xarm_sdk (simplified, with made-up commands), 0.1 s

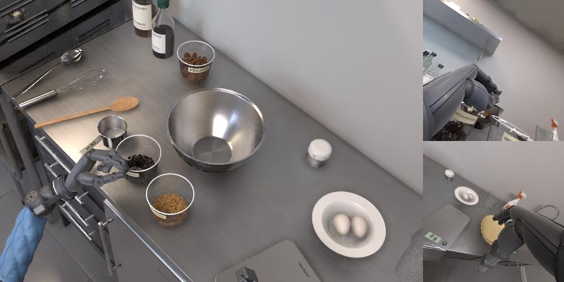R 519 6 1207, 0 0 -100, 100 0 0, 96, tips 17 -13 122, 29 106 123, 6 107 125, -18 107 121. L 387 517 1046, 79 -61 8, -41 -62 -67, 0, tips 17 -40 122, 24 -54 124, 6 -52 125, -14 -43 56. Camera 219 -103 1967, 34 52 -78, 88 -46 8
right.set_servo_cartesian([519.4, 5.8, 1207.2, -179.9, 0.1, 90.0])
right.set_gripper_position(850)
right.move_thumb(16.8, -12.7, 121.9)
right.move_index(29.1, 105.9, 123.5)
right.move_middle(5.6, 107.0, 124.6)
right.move_ring(-18.0, 106.8, 121.1)
left.set_servo_cartesian([387.3, 517.3, 1045.6, -83.4, -47.6, -132.5])
left.set_gripper_position(0)
left.move_thumb(17.0, -40.1, 122.3)
left.move_index(24.1, -53.8, 123.9)
left.move_middle(5.6, -52.3, 124.5)
left.move_ring(-13.6, -43.2, 56.0)

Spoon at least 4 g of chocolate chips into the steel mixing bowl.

right.set_servo_cartesian([519.4, 6.0, 1207.3, -179.9, 0.1, 90.0])
left.set_servo_cartesian([390.2, 519.9, 1036.5, -83.6, -43.2, -132.3])
left.move_thumb(22.6, -72.9, 103.9)
left.move_index(23.1, -35.6, 114.8)
left.move_middle(5.6, -33.8, 112.8)
left.move_ring(-13.4, -43.3, 56.0)
